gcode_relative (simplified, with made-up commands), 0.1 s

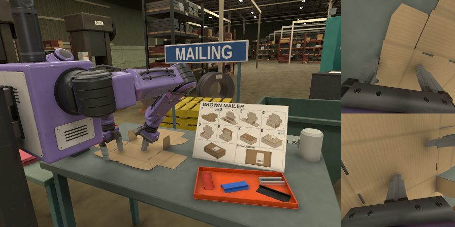R 493 29 15, -1 42 -91, -5 91 42, 0. L 371 119 18, 5 -7 -100, 99 17 4, 94. Base. Camera -247 -694 476, 78 57 -27, 58 -81 -4

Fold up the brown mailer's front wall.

T1 G91 G1 X0.0 Y0.0 Z0.0 A0.0 B0.0 C0.0 S0.8
T2 G91 G1 X0.0 Y0.4 Z-0.1 A-1.8 B-0.2 C-0.5 S94.0
